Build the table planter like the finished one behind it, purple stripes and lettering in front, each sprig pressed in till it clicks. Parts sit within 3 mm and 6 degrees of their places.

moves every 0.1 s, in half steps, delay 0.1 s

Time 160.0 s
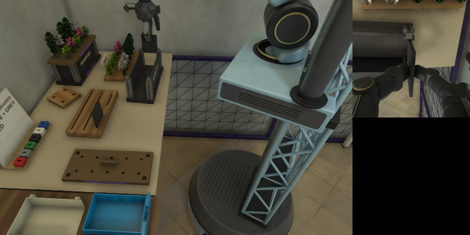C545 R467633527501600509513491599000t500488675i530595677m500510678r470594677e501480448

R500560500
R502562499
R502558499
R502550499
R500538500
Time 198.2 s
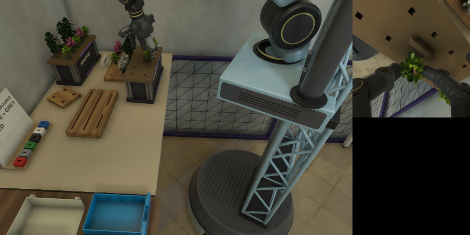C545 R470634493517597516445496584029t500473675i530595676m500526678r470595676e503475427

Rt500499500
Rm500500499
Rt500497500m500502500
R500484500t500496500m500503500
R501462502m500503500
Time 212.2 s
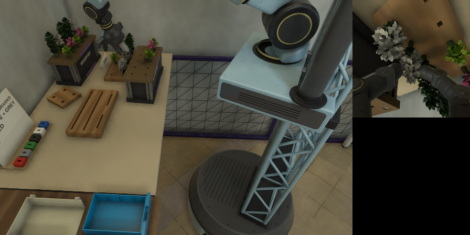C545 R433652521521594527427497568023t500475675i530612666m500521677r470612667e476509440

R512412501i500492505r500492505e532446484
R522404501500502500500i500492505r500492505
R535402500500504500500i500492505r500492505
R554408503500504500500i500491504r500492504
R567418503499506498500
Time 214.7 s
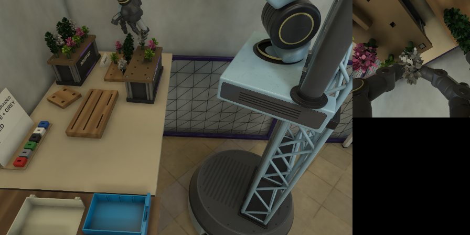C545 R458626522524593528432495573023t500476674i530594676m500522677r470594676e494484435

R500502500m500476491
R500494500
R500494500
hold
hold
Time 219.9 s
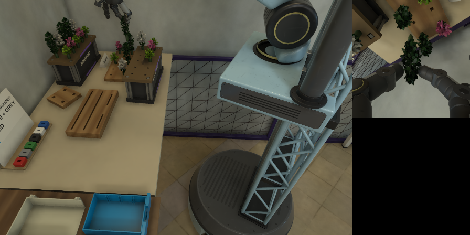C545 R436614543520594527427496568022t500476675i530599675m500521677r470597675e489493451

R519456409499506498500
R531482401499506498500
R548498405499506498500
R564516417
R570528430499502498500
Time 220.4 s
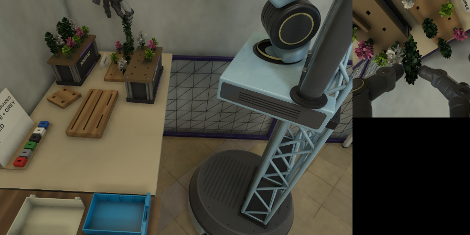C545 R445607518521594526430496572022t500476675i530598675m500521677r470595677e498480434

R564532448499502498500
R548526466
R526514484
R508504494
hold
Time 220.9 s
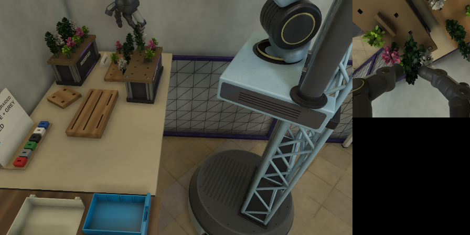C545 R457613508522594526431496572022t500476675i530598675m500521677r470595677e505474427

hold
R497506497
R494510496502500499500
R495512498
R501510502
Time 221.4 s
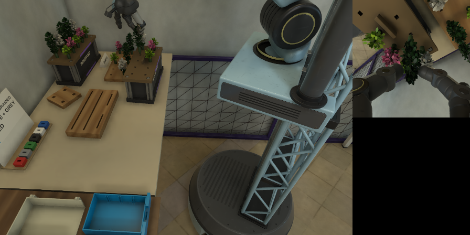C545 R456614507522594526431496572022t500476675i530598675m500521677r470595677e504475426

R504508505
R504510505
R500512500
R499516498
R499522498
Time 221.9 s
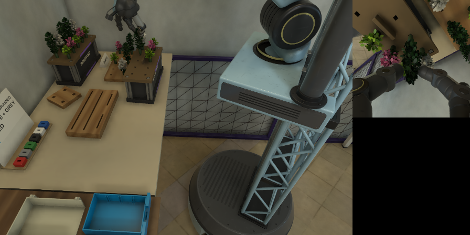C545 R457617508522594526431496572022t500476675i530598675m500521677r470595677e502476427

R500524500
R500516500
R502512499
R500504500
R500494500
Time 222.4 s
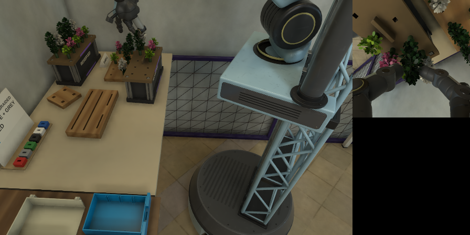C545 R457619508522594527431496572024t500476674i530598675m500523677r470595677e501477427

hold
hold
hold
R500496500i500499500m500475490
hold
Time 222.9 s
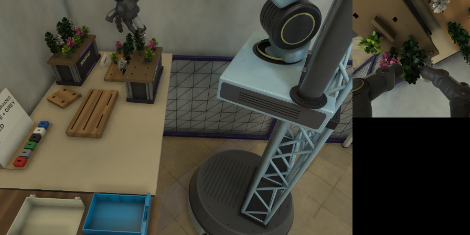C545 R456619508522594526431496572027t500474675i530598675m500525678r470595677e501477427

hold
R500502500t500512496i500499500m500481493
R500504500t500504499i500500501m500494499
Rt500499500i500501500m500499500
Rm500500499
Rm500500499
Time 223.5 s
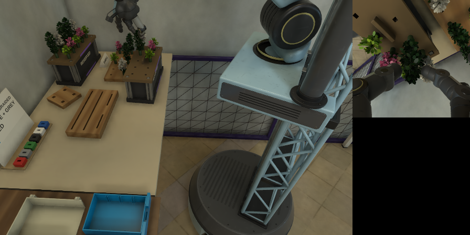C545 R456619508522594526431496572032t500472676i530597676m500527678r470595677e501477427

Rt500499500
Rt500497500m500502500
Rt500494500i500510494m500505500r500511494
Rt500494500i500516491m500505500r500517491
R500498500t500497500i500520487m500503500r500520488
R500480500i500514490r500516489
R501458502i500510491r500514490
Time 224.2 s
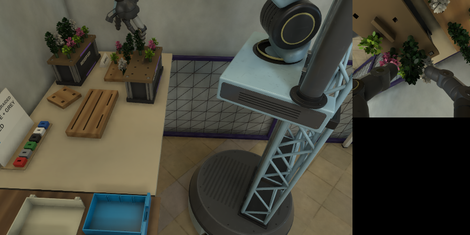C545 R456618508523594526431496572043t500466676i530615665m500532678r470612667e501477427

R494440511i500510492r500510492
R482438528498496501500
R462470554496494502500i500509492
R450510574495492502500i500504496
R443542584495490504500r500501499e447552558
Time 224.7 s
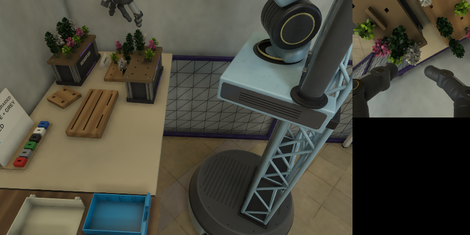C545 R451607516521594525429497570043t500466676i530623658m500532678r470624658e505474430

R444554581495490504500i500502498e446558561
R447558578498490505500i500503498
R448560580496490506500
R448562580496490506500
R445562579496490506500
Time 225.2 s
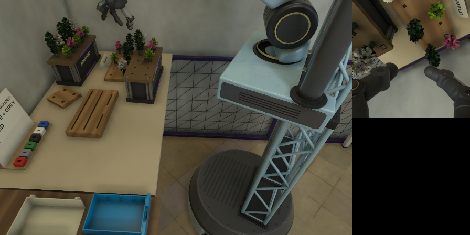C545 R436621537516596523423498564043t500466676i530624658m500532678r470625657e492489448

R445562579496490506500
R447564578496490506500
R450568576496490506500
R453570568498490505500
R466566552498494505500
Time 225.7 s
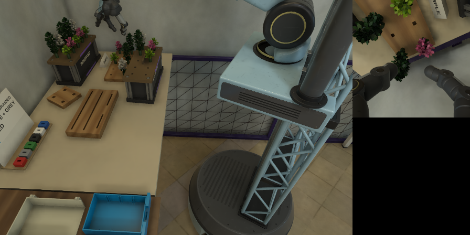C545 R422638558511597520418498557043t500466676i530625657m500532678r470625657e483510469

R479556531500496504500
R491534515
hold
hold
R500498500
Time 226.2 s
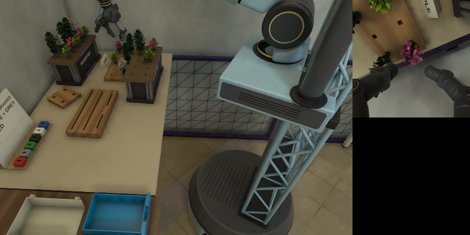C545 R418648563509598520416497555043t500466676i530625657m500532678r470625657e481523477

R498502501
R497522499498500501500
R497546499t500501500m500499500
R498556501t500505500m500496500
R500550500t500508500m500492500
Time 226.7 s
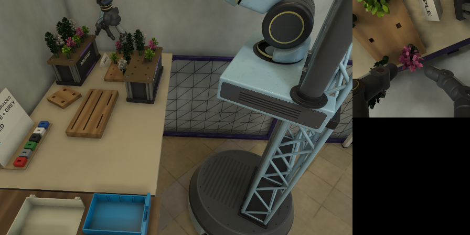C545 R418654563509598519416497555042t500466676i530625657m500532678r470625657e480526478

R502528499t500505500m500495500
Rt500505500m500496500
R500500500t500504499i500498501m500492498r500498502
Rt500511496i500493506m500483494r500493506
Rt500516494i500493506m500474490
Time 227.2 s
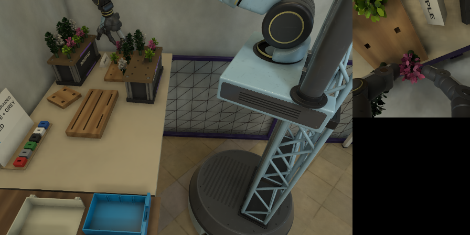C545 R418659563509598519416497555031t500472676i530623658m500526678r470624658e479530479

Rt500512496i500492506m500482494r500492506
R500496500t500505498i500492506m500491497r500492506
R500480500i500492506m500492498r500492506
R501456497i500492505r500492505
R505428487t500507499i500492505m500491498r500492505
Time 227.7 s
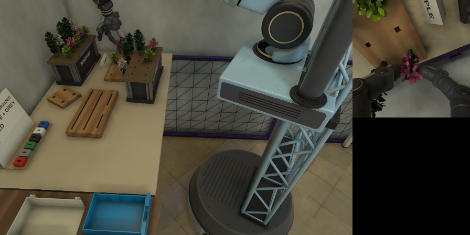C545 R418657563509598519416497555027t500473675i530612667m500524677r470612667e479529479

R507408477i500492505r500492505
R511400465t500508498i500492505m500489497r500492505
R515402454i500492504m500488496r500492505e523420448
R521412438t500510497i500493503m500485495r500494503
R525424423t500511496i500495502m500482493
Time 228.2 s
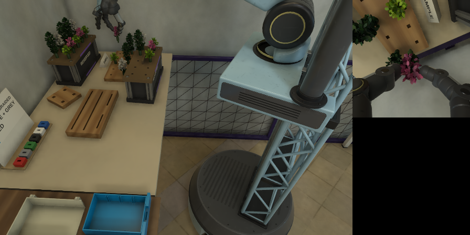C545 R420633555508598519416496554026t500474675i530599674m500524677r470600674e484510470

R531446410499502498500t500513496i500497502m500480493
R536466402t500514495i500498501m500478492r500498500
R537482394499504498500t500515495m500477491r500498501
R537488394t500516494m500476491r500498501
R539494394m500477491
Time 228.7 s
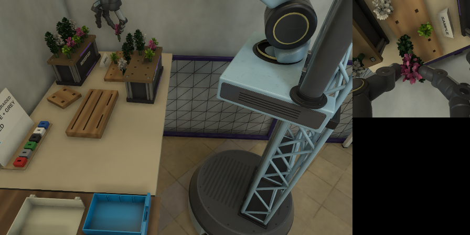C545 R429622529508598519417496556023t500475675i530595676m500522677r470596676e492490452

R539494394499502498500
R539494394499504498500
R538494396
R539496395499502498500
R542496396499504498500
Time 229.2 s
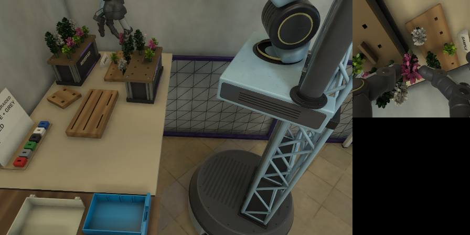C545 R439620501508598519418496558023t500476675i530595676m500522677r470595676e501478435

R553498402e536468443
R565504415499502498500
R582514438
R593520464499502498500
R585522489
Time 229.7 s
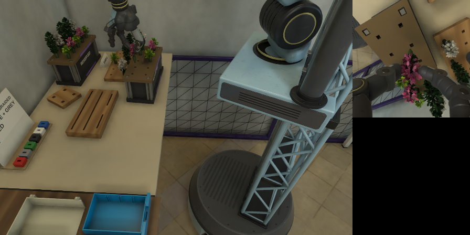C545 R457622479509598519420496559023t500476675i530595676m500522677r470595676e512468421

R564518502
R536510506
hold
Rt500514496m500480493r500499500
Rt500509498i500499501m500487496r500498500
